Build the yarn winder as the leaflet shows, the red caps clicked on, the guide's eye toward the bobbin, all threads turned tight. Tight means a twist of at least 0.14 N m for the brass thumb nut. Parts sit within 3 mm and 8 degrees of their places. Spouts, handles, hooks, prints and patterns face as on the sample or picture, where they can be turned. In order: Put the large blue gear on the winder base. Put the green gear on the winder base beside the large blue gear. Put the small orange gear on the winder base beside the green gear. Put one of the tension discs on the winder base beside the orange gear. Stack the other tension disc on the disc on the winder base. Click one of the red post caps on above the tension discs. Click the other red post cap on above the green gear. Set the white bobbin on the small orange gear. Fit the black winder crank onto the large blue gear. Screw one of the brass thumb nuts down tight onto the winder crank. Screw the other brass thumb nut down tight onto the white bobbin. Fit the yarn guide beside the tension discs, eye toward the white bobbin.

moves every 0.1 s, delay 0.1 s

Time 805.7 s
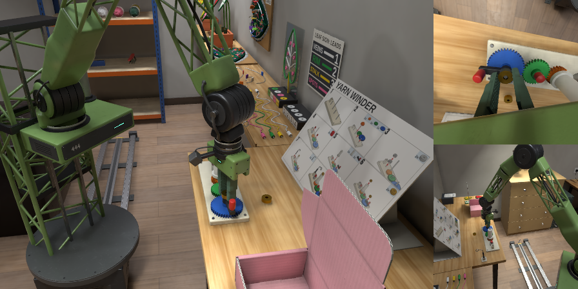C529 R507635426500600500445500583025e451479469

R500500500500506500500
R499500500500506500500
R500500500500506500490
R500500500500498500500
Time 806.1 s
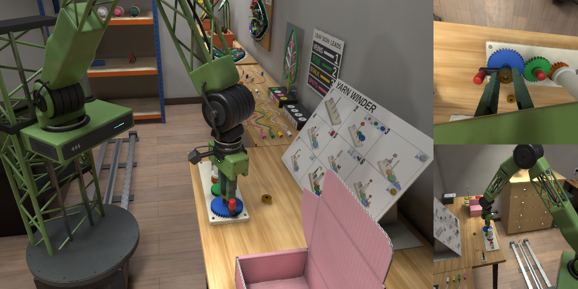C529 R507635426500600500452500588025e451479469

hold
hold
hold
hold
R500500500500504500500
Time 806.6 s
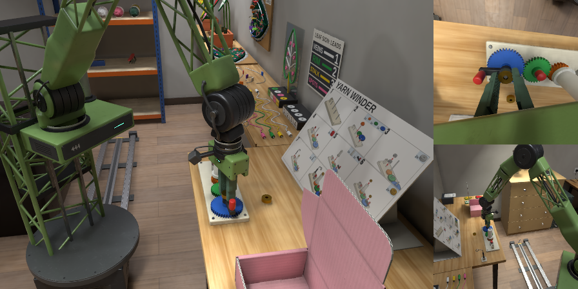C529 R507635426500600500450500587025e451480469

R500500500500508500500
hold
R500500500500503500500
hold
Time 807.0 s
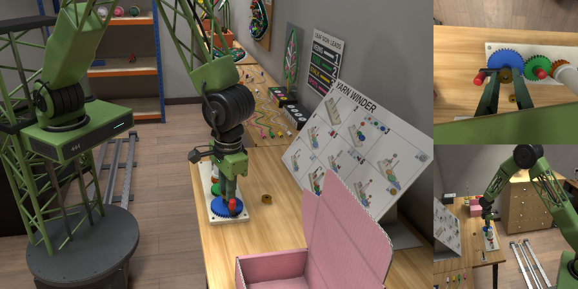C529 R507635426500600500455500590025e451480469

hold
R500500500500502500510
hold
hold
hold
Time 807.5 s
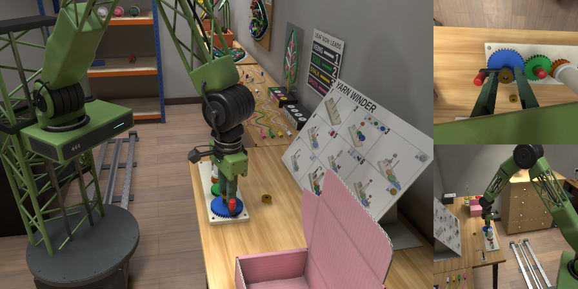C529 R507635426500600500457500590035e451480469

R500497500
R500492500
R500488500500494500500
R500486499500484500500
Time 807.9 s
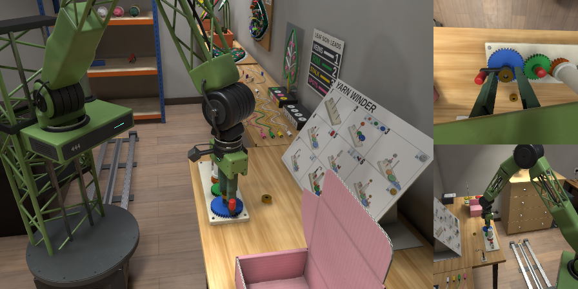C529 R507633426500600500457500590035e450479469

R500486498500474500500
R501485496500468500500
R501486492500466500500
R502489488500465500500
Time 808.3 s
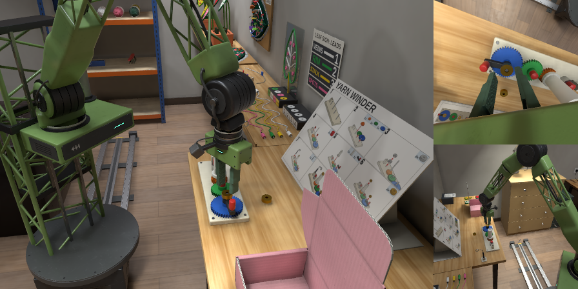C529 R507627425500600500428500570035e447476471

R502494485500465500500
R503498484500465500500
R502501485500467500500
R501505487500471500500
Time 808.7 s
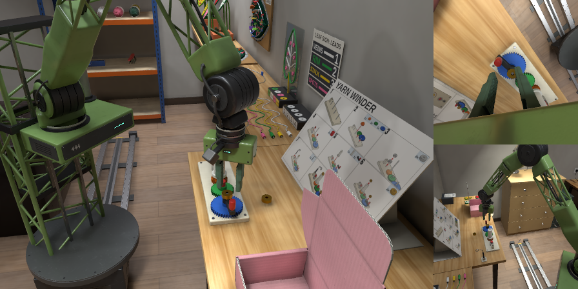C529 R508624419500600500403500524035e446476469

R501507491499477500500
R501507496499484500500
R500507500500491500500
R500511500
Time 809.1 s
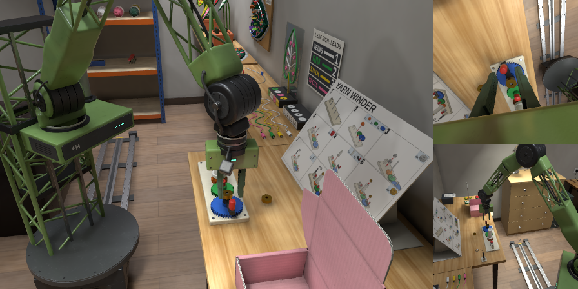C529 R509626415500600500401500488035e448479466

R500514500
R500515500
R500511500
hold
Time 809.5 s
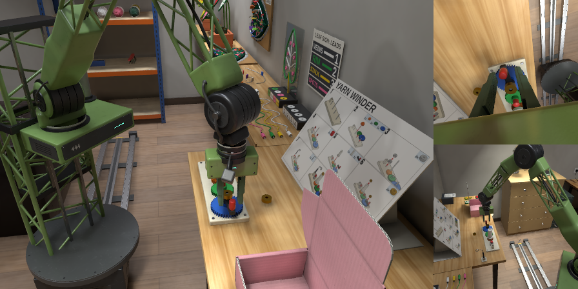C529 R508632415500600500401500485035e450482463

R500500500500500500479
hold
hold
R500500500
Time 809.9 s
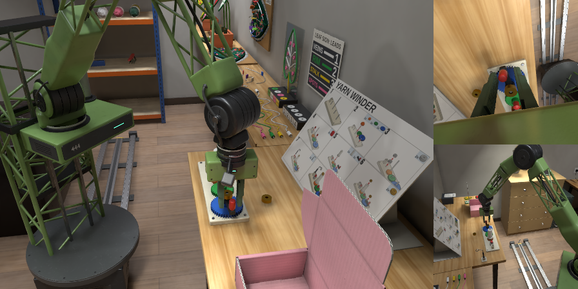C529 R508633415500600500401500485027e450482463

hold
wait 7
R500500500500500500510
hold
hold
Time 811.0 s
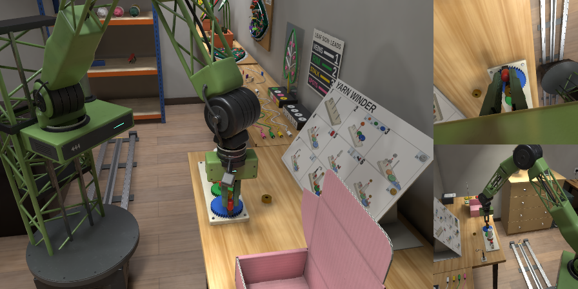C529 R508633415500600500401500485015e450482463

hold
R500497500
R500492500
R501484501500495500514
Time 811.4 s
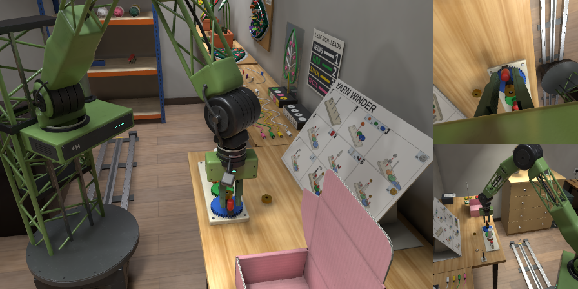C529 R508632415500600500401500485025e450482464

R502479502500485500500
R507480507500475500500
R515487513500469500500
R520496517500465501500
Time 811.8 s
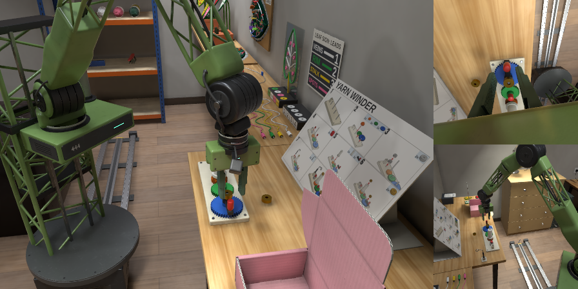C529 R510624416500600500406500465039e448478467

R521504518500464501500
R521508518500464500500
R521510518500464500500
R521511518500464500500
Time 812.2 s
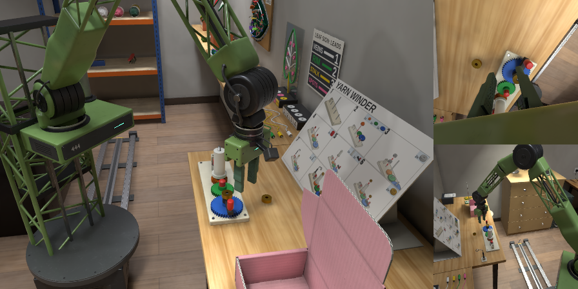C529 R519625424499600500438499422039e453479472

R521512518500464500500
R520512518500464500500
R520513517500464500500
R518516514500466499500
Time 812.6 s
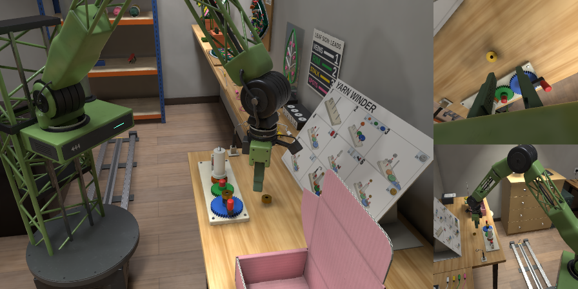C529 R528630432499600499488499401039e461483475

R513519511500469500500
R507517507500476500500
R504511503500484500500
R500506500501491500500
